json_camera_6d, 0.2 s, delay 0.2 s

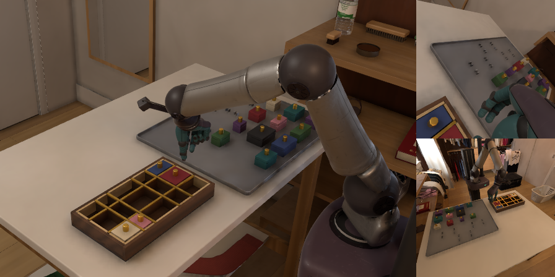R -57 33 1412, -6 84 53, 25 -50 83, 27, tips 15 26 125, 24 67 125, 6 68 126, -10 40 66, -21 39 59. Base. Camera 880, 6 -85 -53
{"arm": {"position": [-0.057, 0.033, 1.412], "rotation": [-0.966, -0.182, 0.182, 0.250, -0.504, 0.826], "gripper": 0.027, "thumb": [0.015, 0.026, 0.125], "index": [0.024, 0.067, 0.125], "middle": [0.006, 0.068, 0.126], "ring": [-0.010, 0.040, 0.066], "little": [-0.021, 0.039, 0.059]}, "base": [0.000, 0.000, 0.000]}

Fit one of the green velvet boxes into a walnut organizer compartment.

{"arm": {"position": [0.004, -0.030, 1.520], "rotation": [-0.963, -0.186, 0.193, 0.262, -0.502, 0.825], "gripper": 0.027, "thumb": [0.015, 0.025, 0.125], "index": [0.024, 0.068, 0.125], "middle": [0.006, 0.067, 0.126], "ring": [-0.010, 0.040, 0.065], "little": [-0.021, 0.039, 0.059]}, "base": [0.000, 0.000, 0.000]}
